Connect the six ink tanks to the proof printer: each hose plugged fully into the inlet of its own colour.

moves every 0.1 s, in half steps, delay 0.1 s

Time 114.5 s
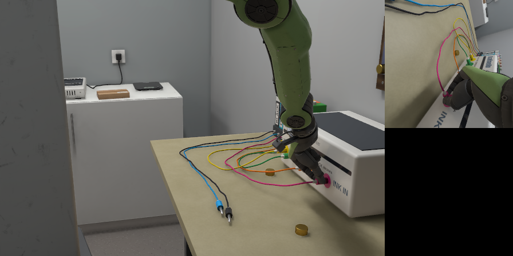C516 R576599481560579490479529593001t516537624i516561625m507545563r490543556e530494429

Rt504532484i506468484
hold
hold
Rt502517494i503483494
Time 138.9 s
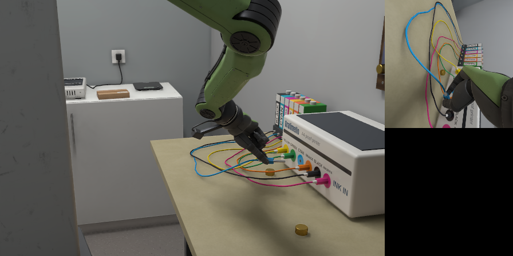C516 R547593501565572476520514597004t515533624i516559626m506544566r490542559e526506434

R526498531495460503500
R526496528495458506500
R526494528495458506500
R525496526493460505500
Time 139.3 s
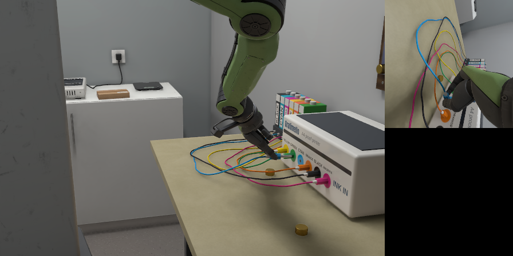C516 R553593507567573492491518598004t515533624i516559626m506544566r490542559e529499437

R523502523495466503500
R521510517498472504500t501509498i501491497r500500499
R517522510502482503500t501507498i501493498
R513532505504490502500
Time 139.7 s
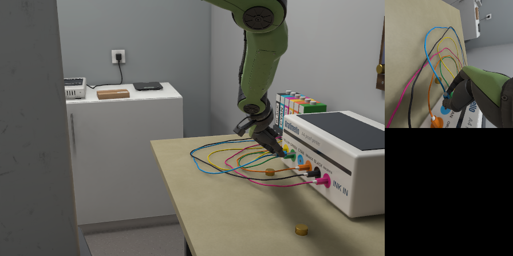C516 R557594512566575506468520593004t515533624i516559626m506544566r490542558e530496439

R509530503
R504522502503500501500
R499512503r500500501
R498506501
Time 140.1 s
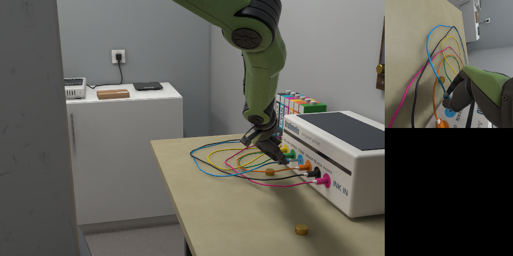C516 R559599513565576509466518592004t515533624i516559626m506544566r490542558e526504437

hold
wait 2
R501500502
R504500502502502499500
R507500503502504499500
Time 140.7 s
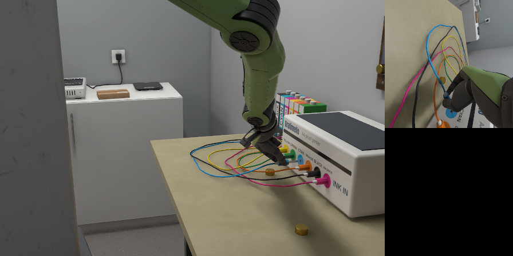C516 R559600513565575509466518592004t515533624i516559626m506544566r490542559e525506437

R509500503
R509500503503502501500
R509500503
R508500502
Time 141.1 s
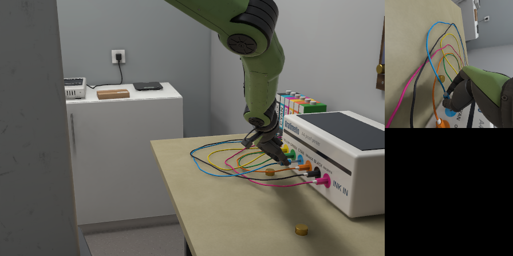C516 R561600514565575509468517593004t515533624i516559626m506544566r490542559e525507437

R507500500
hold
R501498502
hold
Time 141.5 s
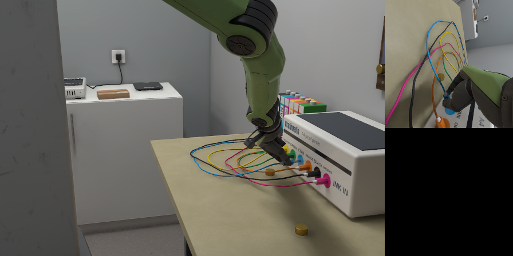C516 R562600514565575509468516593004t515533624i516559626m506544566r490542559e524507438

hold
hold
R503500501501500502500t501508498i501492497
R506498501501502502500t501513496i502487495
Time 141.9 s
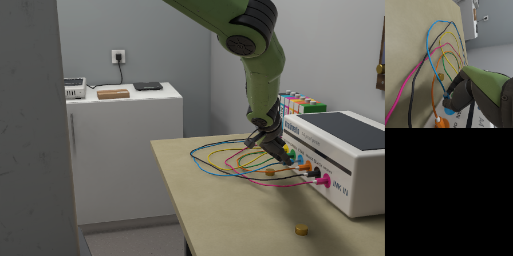C516 R562600514565575509468516593004t515533624i516559626m506544566r490542559e524507438

R508498502501504502500t501516495i502484494m500500499r500501499
R513498501503504501500m500500498r500501498
R517498500
R522498500503500501500t502518494i503483494m500501498r500501498
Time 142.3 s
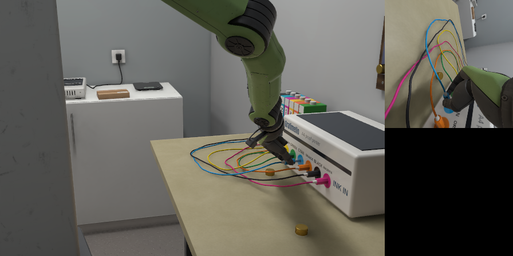C516 R564599514565576509470514594003t515533624i516558625m506544564r490543557e524507438

R526498499t502521492i504480492
R528500498503500501500t501524491i504477490
R529500500t501527489i504473487
R532500500503502498500t501529488i502470485
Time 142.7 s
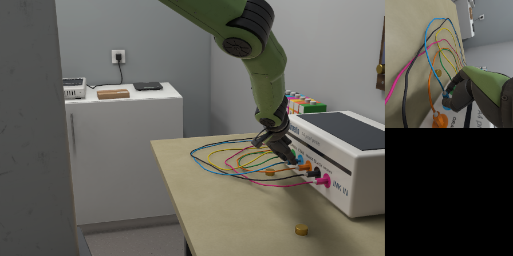C516 R567599514563576511469512594003t518535624i520559626m506545563r490543556e524508439

R534500501503502498500t501531485i503467482
R530500501
R518498498i506468483
R511498498t501532485
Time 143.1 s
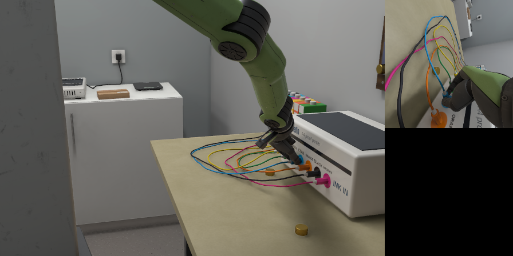C516 R569599515563576513469509595002t518535624i517558625m506545563r490543556e522510440

R504500499498500497500
R499500498
R497500499498502497500
R496500498499502498500
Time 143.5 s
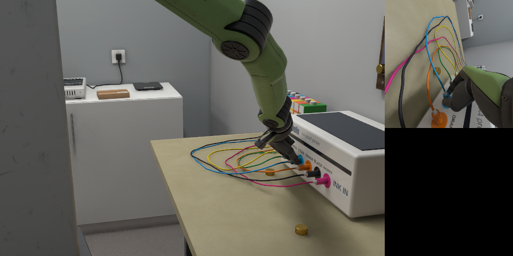C516 R569599515564576512469511595002t516535624i516558625m506545563r490543556e523509440

hold
R497498499t504529487i506471486
R496498501t504531486i506469484
Rt504524490i505476489m500500499r500500499
Rt502518494i503482493
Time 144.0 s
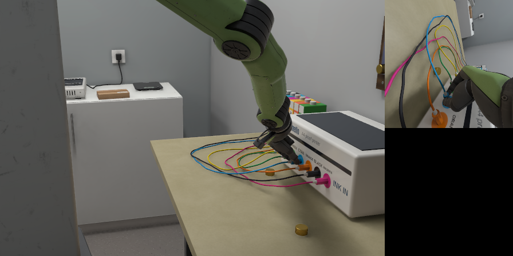C516 R568600515564576511470512595003t515534624i516559625m506545563r490543556e523509440

R498498501t501506498i501494498m500499500r499500500
Rt500499500i500501500m500500501r500500501
Rt500499500i500502500
R500500500t500498500i500503500
R497500499t500497500i499504500
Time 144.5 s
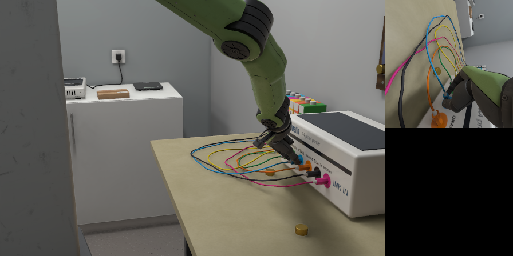C516 R568599515564576511470512595007t515531624i516561626m506545563r490543556e523509440

R496498498t500493500i499508500m500501503r500498504
R493490497498498501500i500506500m500499507r500499505
R492482498t500496500i500504500m500499504r500499505
R486470497496500501500t500499500m500498506r500499505
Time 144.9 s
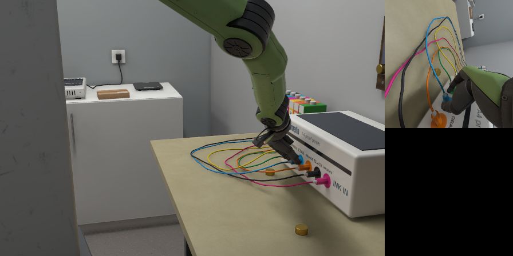C516 R567598515564576511469512594016t515525625i515568625m506545568r490542560e523508439

R477466494493504500500r500499504
R473466492494514499500m500500505r500498504
R472474490498524497500m500500502
R474476487502530496500m500500502
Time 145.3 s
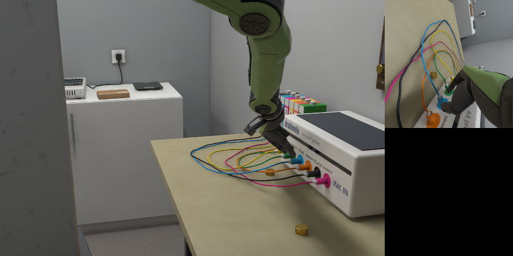C516 R563592514565576504475515596016t515525625i515568626m507544573r490540565e529498439

R476478483504534495500
R477478477507536493500
R476478473509538492500
R476478468510536490500
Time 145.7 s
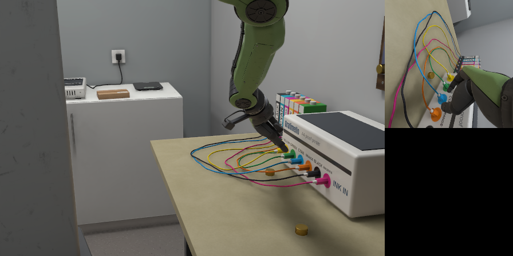C516 R558588510567574491499512599016t515525625i515568626m507543574r490540566e530493441

R475476467512536492500
R476476465512532492500
R477476467512530492500
R483482475509522492500
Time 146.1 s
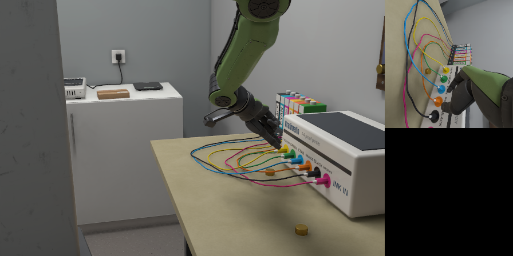C516 R553583503568571481524503597016t515525625i515568626m507543574r490540566e531492440

R489488484505516494500
R494494492
R498500497
hold
